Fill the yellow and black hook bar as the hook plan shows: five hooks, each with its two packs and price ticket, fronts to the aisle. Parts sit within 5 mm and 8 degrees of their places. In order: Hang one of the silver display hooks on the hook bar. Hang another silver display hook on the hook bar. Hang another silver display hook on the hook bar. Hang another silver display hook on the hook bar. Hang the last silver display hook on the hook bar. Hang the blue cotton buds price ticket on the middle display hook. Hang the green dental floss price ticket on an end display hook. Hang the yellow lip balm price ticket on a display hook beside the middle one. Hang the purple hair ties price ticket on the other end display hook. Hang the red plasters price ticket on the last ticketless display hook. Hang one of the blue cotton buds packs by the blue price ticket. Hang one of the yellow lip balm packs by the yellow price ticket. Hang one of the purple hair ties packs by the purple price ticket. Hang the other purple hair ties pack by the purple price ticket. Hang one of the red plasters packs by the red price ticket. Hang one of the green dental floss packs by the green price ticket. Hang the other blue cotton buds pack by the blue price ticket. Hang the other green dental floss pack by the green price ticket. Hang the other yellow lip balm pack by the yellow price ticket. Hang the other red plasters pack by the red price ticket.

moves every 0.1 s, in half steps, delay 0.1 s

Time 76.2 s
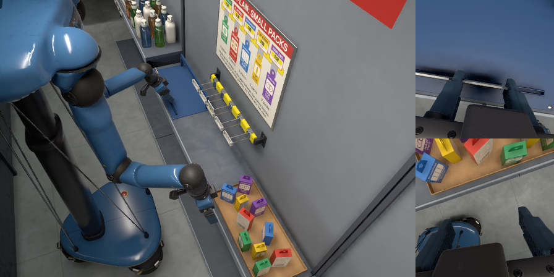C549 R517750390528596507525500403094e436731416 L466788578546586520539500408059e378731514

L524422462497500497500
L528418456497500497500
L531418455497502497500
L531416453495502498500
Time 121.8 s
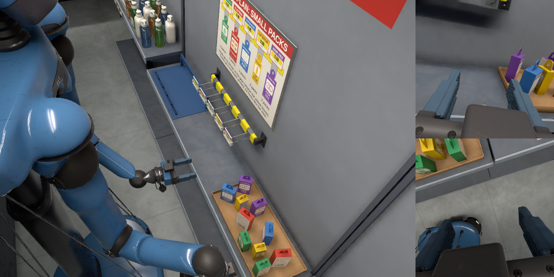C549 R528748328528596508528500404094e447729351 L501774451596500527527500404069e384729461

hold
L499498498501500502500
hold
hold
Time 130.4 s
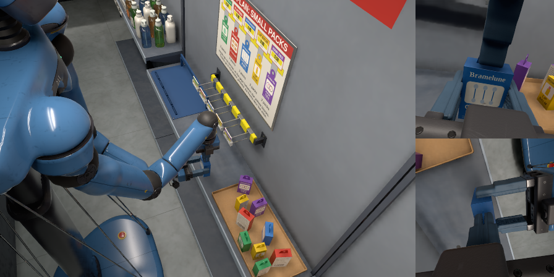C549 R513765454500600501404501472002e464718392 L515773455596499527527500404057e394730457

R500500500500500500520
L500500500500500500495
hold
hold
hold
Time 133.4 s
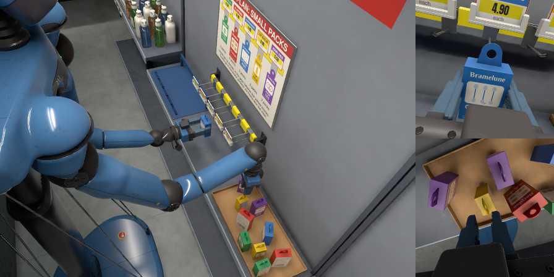C549 R552763417500600500531500405022e482713380 L515756497592500539539500408056e388729454

hold
hold
R497504499500500500500 L509498505
R497512499 L518496508
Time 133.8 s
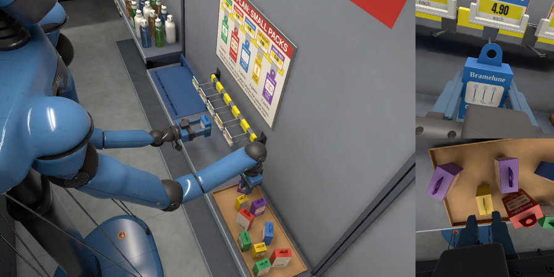C549 R552763417499600500545500411022e482713380 L515756497592500539539500408056e388729454

R497522499499498498500 L528496510
R497528497 L533496512500498500500
R497532497 L529498514
R497530499 L522502511
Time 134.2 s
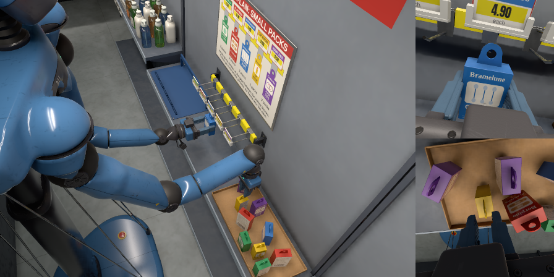C549 R551767417500600499546499411022e481714380 L520755499592500539539500408056e393730456

R497528499 L518504508
R497526499 L516504508
R500522500 L519502510
R500520500 L524500512
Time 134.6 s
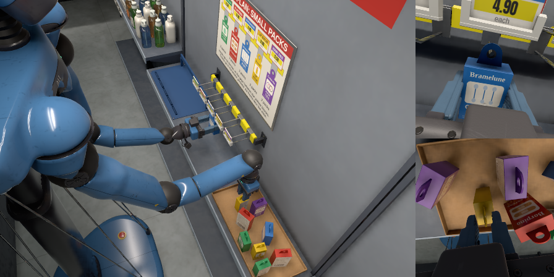C549 R551774417500600500546499411022e480715380 L525756501592500539539500408056e398730457

R500516500 L529502514
R500510500 L537500517
L540500518
L537500517
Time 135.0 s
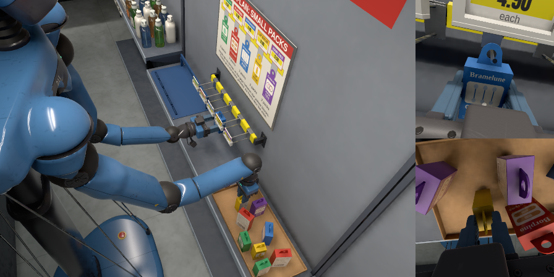C549 R551777417500600499546499411022e480715380 L532756504592500540540500408056e406729459

L526502511
L513504506
hold
hold
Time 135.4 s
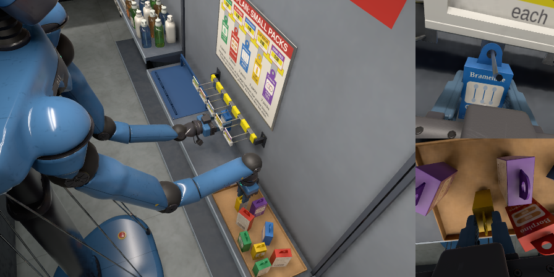C549 R551778417500600500546499411022e480715380 L538757507592500539539500408056e413728462

hold
hold
R500500500500500500478 L500500500500500500511
hold
hold
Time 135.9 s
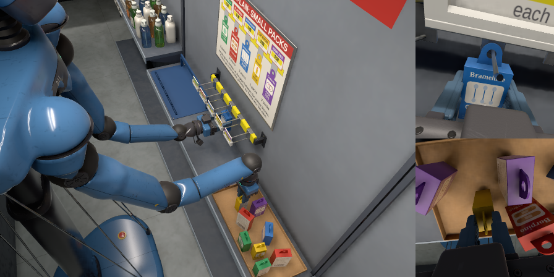C549 R551777417500600500546499411022e480715380 L538757507592500539539500408056e413728462

hold
L499498498
hold
R500498500
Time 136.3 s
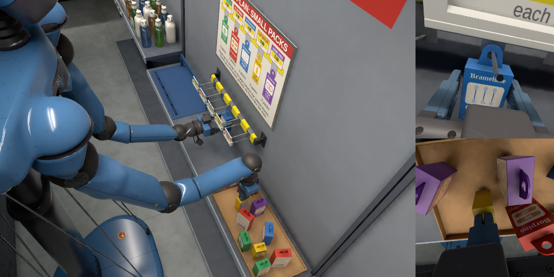C549 R551778417500600500546499411002e480715380 L538757507592500540540500408067e413728462

R500492500 L490500496
R500484500 L477500490
R497472499 L456498481
R497462499500496500500 L437498472
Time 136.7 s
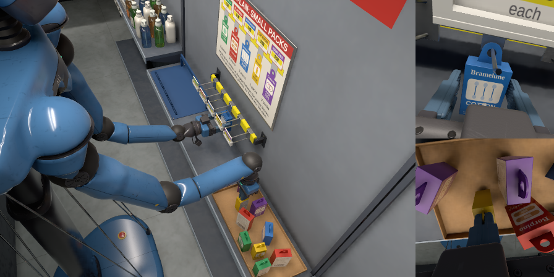C549 R551776417500600500546500411002e480715380 L536757506592500540540500408067e410728461

R499464498500484500500 L420500461
R500474500500466500500 L412502454502502499491
R500488500500438500500 L426512439
R497496503500416500500 L447522422499504498500
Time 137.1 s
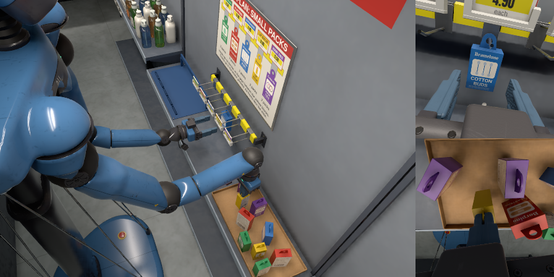C549 R551769416500600500558500419002e480715379 L519757498592500539539500408067e392730455

R486496508500428500500 L464530411499506498500
R469494519500452500500 L472534404502508499500
R443492534500462500500 L475536400500510500500
R423486549500464500500 L473536401500510500500
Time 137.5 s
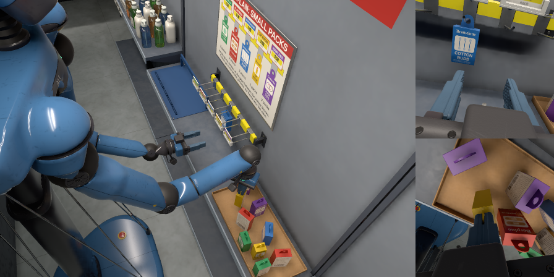C549 R548768419501600500591500458002e478716380 L509763479593500535535500407058e382729456

R415486556498464501500 L473536401500508500500
R418488563498464501500 L477534406500508500500
R428494572501466502500 L485526426502508499500
R436498578501466502500 L491518452
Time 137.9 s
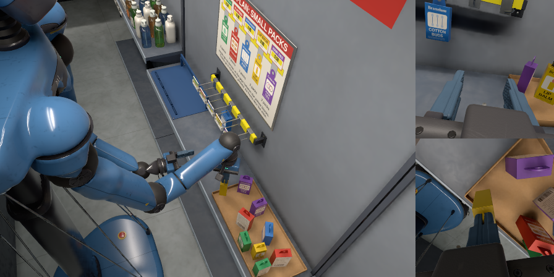C549 R530765431501600499599499485002e468720382 L502771458595500530530500405058e382729461

R441498582501464502500 L497510476
R444500579500464500500
R456500561500464500500
R471498540503468501500
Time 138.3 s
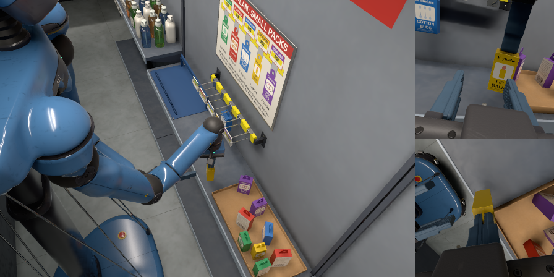C549 R517765449501600499599500512002e465718389 L501774451596500528528500404058e384729461

R486498519503480501500
hold
R500500500
R500500500
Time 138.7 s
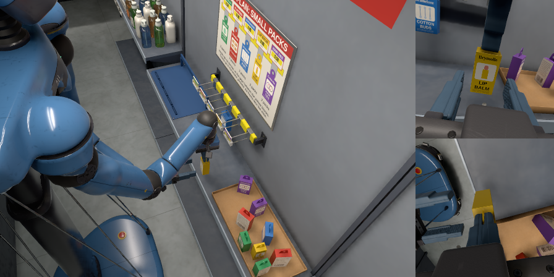C549 R513765454500600500596500528002e464718392 L501774451596500528528500404058e384729461

hold
L508498503
L519498505
L533500508
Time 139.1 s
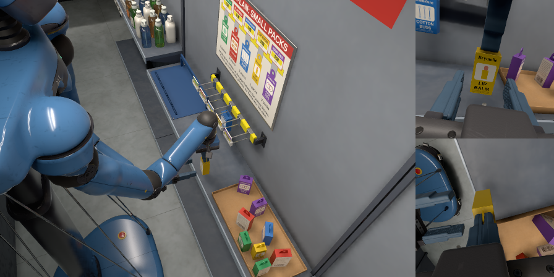C549 R513765454500600500596500528002e464718392 L502774452596500528528500404058e385729461

L542500509
L543498511
L537500511
L527500508
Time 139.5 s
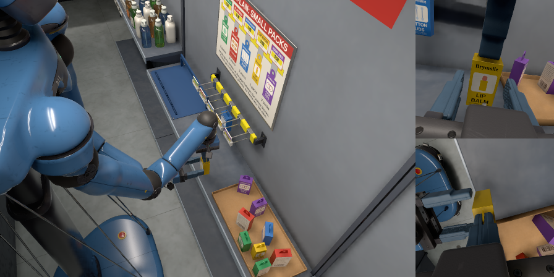C549 R513765454500600500596500527002e464718392 L510774453596499528528500404058e391729458

L517500506
L508500503
hold
hold
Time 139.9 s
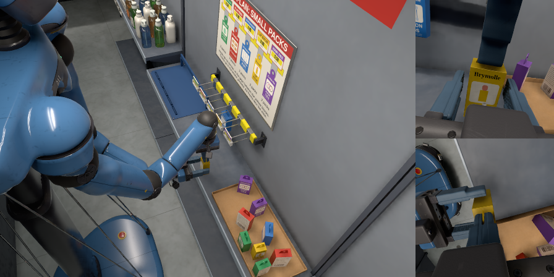C549 R513765454500600500596500527002e464718392 L515774455596500528528500404058e394730457

L500498500500502500478
hold
hold
hold
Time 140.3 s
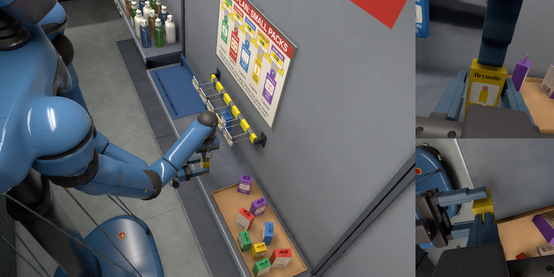C549 R513765454500600500596500527002e464718392 L515774455596500527527500404045e394730457

hold
hold
R500500500500500500520
hold
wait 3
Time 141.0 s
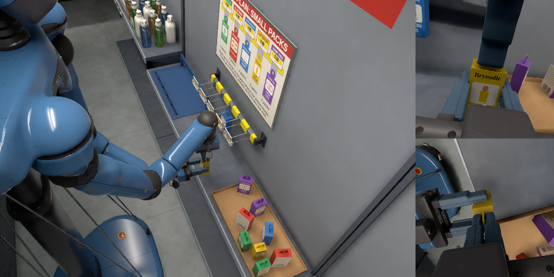C549 R513765454500600500596500527014e464718392 L515774455596500527527500404041e394730457

hold
R501494497
R503484492
R508472482
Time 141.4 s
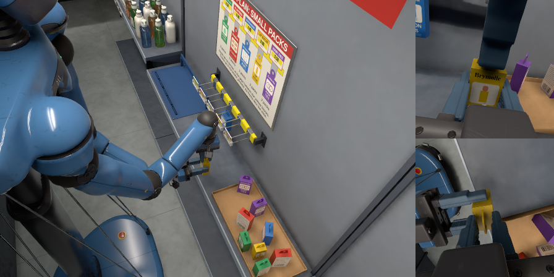C549 R513764454500600500596500528022e464718392 L515774455596500527527500404041e394730457

R513460469
R519462456499492498500 L502492506500498500500
R522478443501478497500 L508480519500496500500
R528492435502470495500 L514460535500492500500
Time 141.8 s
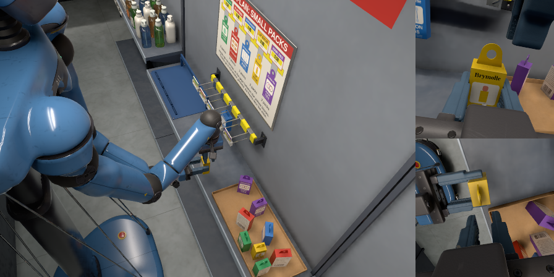C549 R516756446501600501595499532022e464719389 L515773456596500528528500404041e394730457

R531498432503468492500 L523438556498486501500
R531500433501466493500 L527432567498486501500
R531500433500466496500 L524440570500488500500
R535502447497468499500 L518458562500492500500
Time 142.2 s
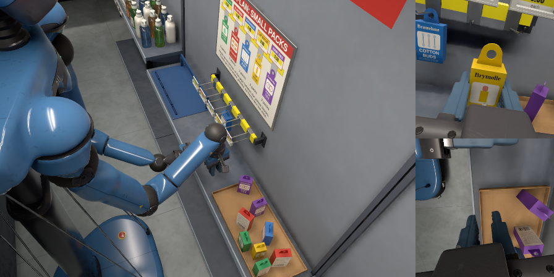C549 R523756431505600504583494555022e463722380 L521760468593501536536500407041e392730457

R544504471494468502500 L512478545499496498500
R553506498493466505500 L504492526
R562508520493466503500 L502498510
R565508532496468502500
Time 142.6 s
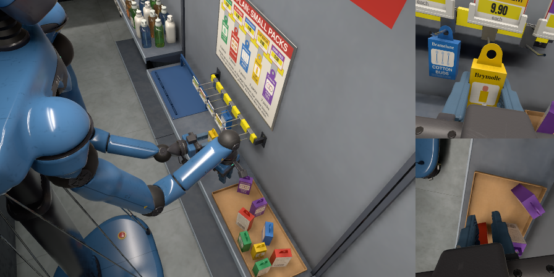C549 R533757426502600501567498575022e468720380 L523756477592500539539499408041e393730456

R566508536498468501500
R566508536499466498500
R566508534501466497500
R556506527501468497500
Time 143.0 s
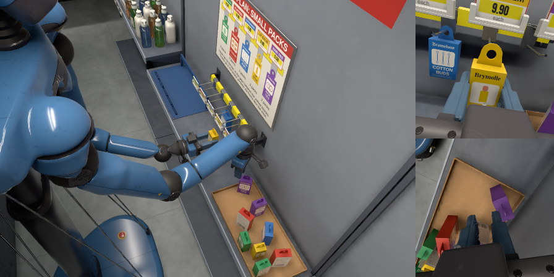C549 R548759434501600500545500589022e481711388 L523756477592500539539499408041e393730456

R541502520499468498500
R522502513499476498500
R507500506501488497500
R501498502
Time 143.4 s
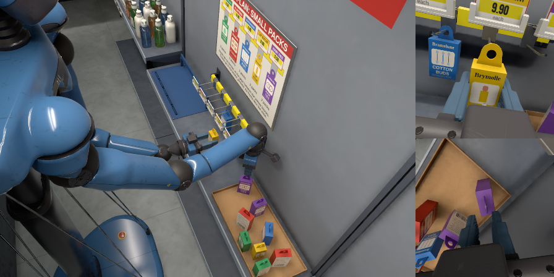C549 R556760438502600500526500597022e489703392 L523756477592500539539499408041e393730456

hold
hold
R500504500 L509498505
R500510500 L519496510
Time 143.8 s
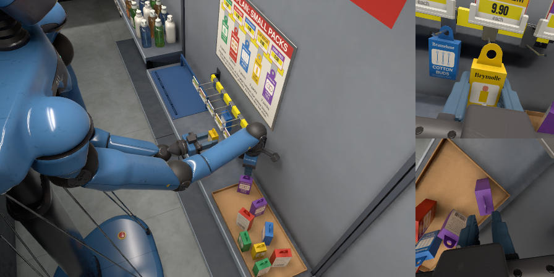C549 R556760438503600500526499597022e488703392 L523756477592500539539499408041e393730456

R500520500 L527496513
R498528501500498500500 L533496512503500501500
R498530501 L531498511
R501530502 L523502510
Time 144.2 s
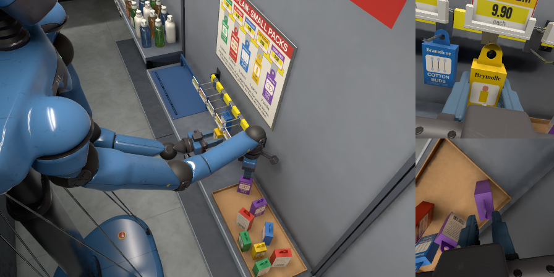C549 R556765438503600500525499597022e488704392 L530755480592500539539500408041e399730456

R500526500 L516504508
R498524501 L516504508
R500524500 L519504510
R500520500 L523502510
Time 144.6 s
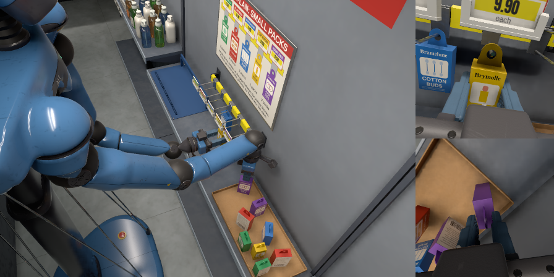C549 R556772438503600500525499597022e489703393 L534756482592500539539500408041e404729457

R499514498 L531500513
R500508500 L539498517
L540500518
R500500500 L537502517
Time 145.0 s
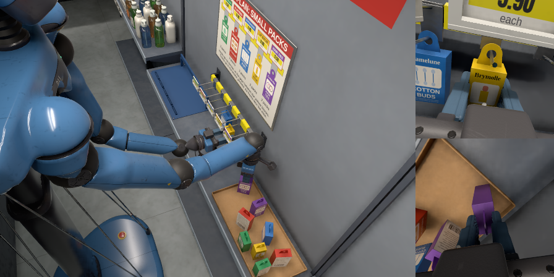C549 R556774438503600500525499597022e489702393 L542756485592500539539500408041e411728457

L526502511
L513502506
hold
L500500500
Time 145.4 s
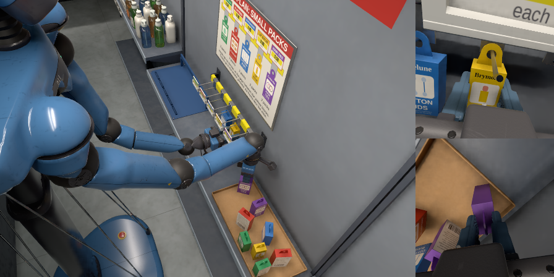C549 R556775438503600500525499597022e489702393 L547756487592500539539500408041e418727458

hold
hold
R500500500500500500478 L500500500500500500510
hold
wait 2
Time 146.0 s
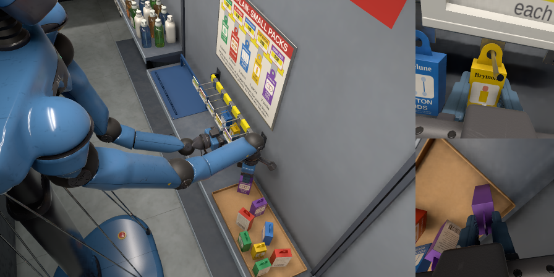C549 R556775438503600500525499597022e489702393 L547757487592500539539500408041e418727458

hold
hold
L497500499
R500492500 L490500496
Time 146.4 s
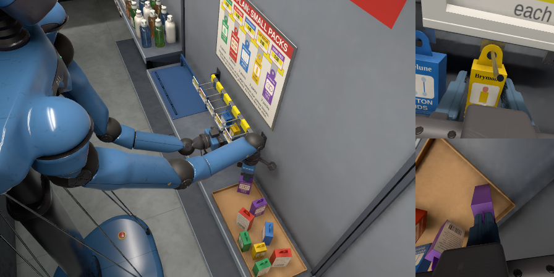C549 R556774438503600500525499597002e489702393 L547757487592500539539500408051e418727458

R500482500 L478498489
R497466499 L458498480
R497450499501502502500 L435500472
R498434501501516502500 L416500463
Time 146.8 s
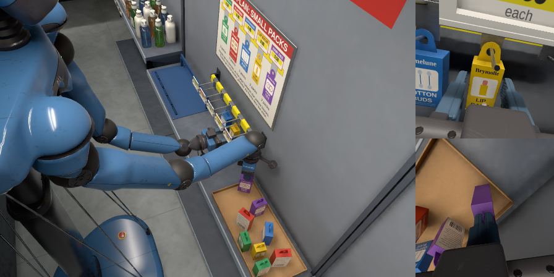C549 R556771438503600500525499597002e489703393 L541757485592500539539500408051e413728457

R498422501501530502500 L408502455499500498519
R498416501500536500500 L414514448499502498500
R500416500500538500500 L426526439502506499500
R501418502503538501500 L435538431502508499500
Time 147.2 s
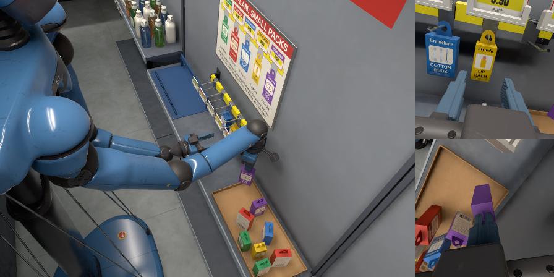C549 R556754438502600501543498590002e489703393 L522758475592500538538500408051e393730456

R503424501504536498500 L441544429500510500500
R502448499505528496500 L454538441500508500500
R501472502507520495500 L467530455500506500500
R501484502507518495500 L472524462500506500500
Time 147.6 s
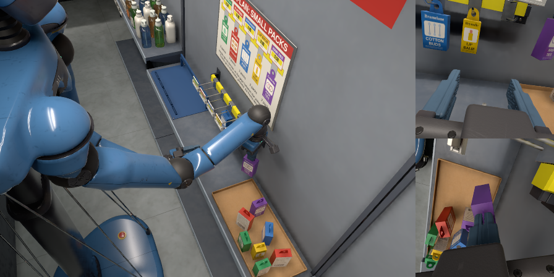C549 R556738438505600503565495576002e490702393 L509767461595500533533500405070e385729459

R503486501507524495500 L472524464500506500500
R502492499506556500500 L474522467500506500500
R500498500508590503500 L477518470
R500500500509604507500 L486510482500502500500
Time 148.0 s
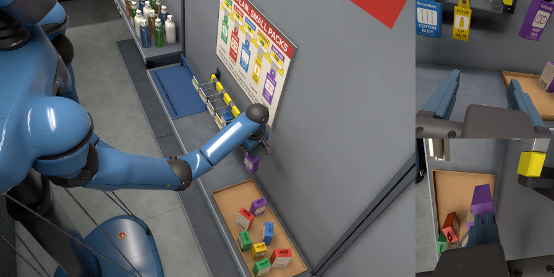C549 R556736438509599506582490556002e489703392 L503772453596500529529500404070e384729461

R500500500509606507500 L496504495500502500500
R500498500509604507500
R498500501509606507500
R500500500509606507500
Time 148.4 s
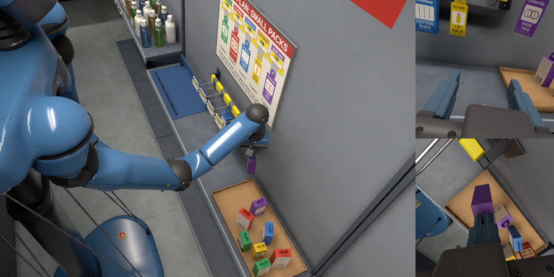C549 R556736438509599506598493479002e489703392 L501774451596500527527500404070e384729461

R500498500509606507500
R500498500509606507500
R500500500509606507500
R500500500509606507500
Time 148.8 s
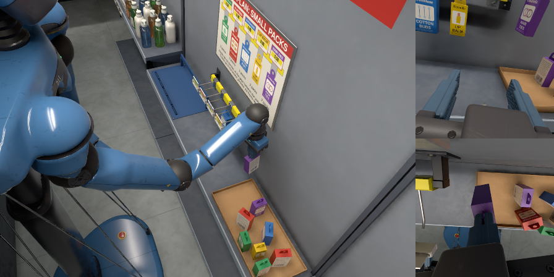C549 R556736438509599506551501414002e489703392 L501774451596500527527500404070e384729461

R497498499509600505500
R492498497509568501500
R487500494507536497500
R484500492507522495500
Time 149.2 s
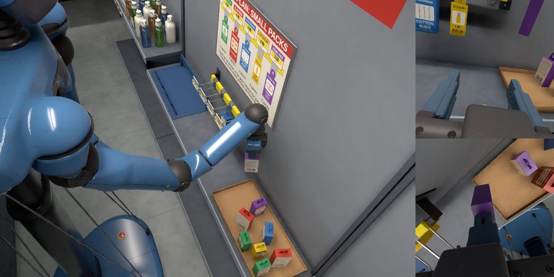C549 R556736438510599507485508401002e488704392 L501774451596500527527500404070e384729461

R483498490509518494500
R472498485509518496500
R462500481509518496500
R459500480507518495500
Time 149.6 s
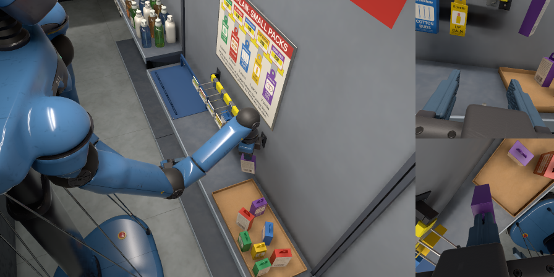C549 R551735436515598511470515406002e482710388 L501774451596500527527500404070e384729461

R459498478507518495500
R459500478509516496500
R457502479510516498500
R457500479510518498500
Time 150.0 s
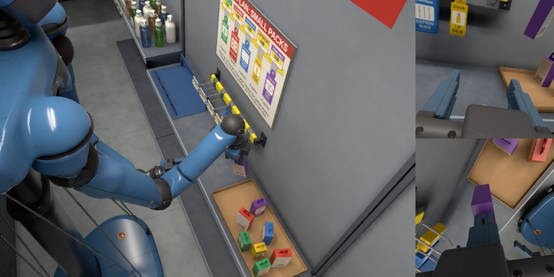C549 R542735431521597515458523412002e473718382 L501774451596500527527500404070e384729461

R460502482507518497500
R465508493505518502500
R467514505505518507500
R468518511503516507500
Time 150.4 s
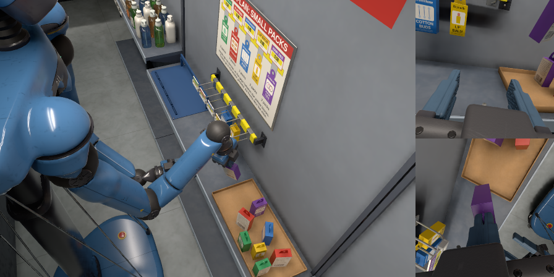C549 R533736428524595518447528420002e464722377 L501774451596500527527500404070e384729461

R470520512501516508500
R474524521502518510500
R478528531501518513500
R479530534500516511500
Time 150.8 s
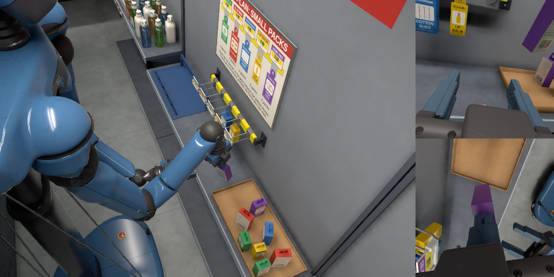C549 R527741431520597517435526429002e461724377 L501774451596500527527500404070e384729461

R480530536500516511500
R479532534498518512500
R481532534497518510500
R481532534497518510500
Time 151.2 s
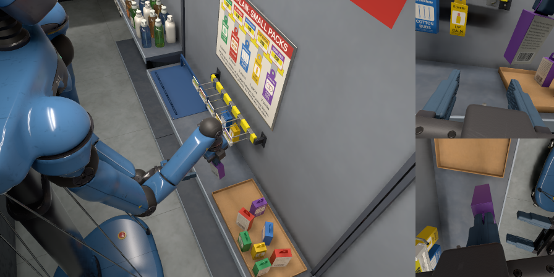C549 R522748439513598514424519438002e461723380 L501774451596500527527500404070e384729461

R480532532497518510500
R480532532497518510500
R482532529497518508500
R482530529495518509500
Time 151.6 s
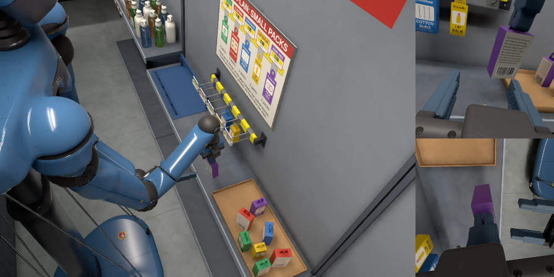C549 R518756446507599510415511449002e462721384 L501774451596500527527500404070e384729461

R483530528495518509500
R487524522496518506500
R491516515495518504500
R491512510496518506500
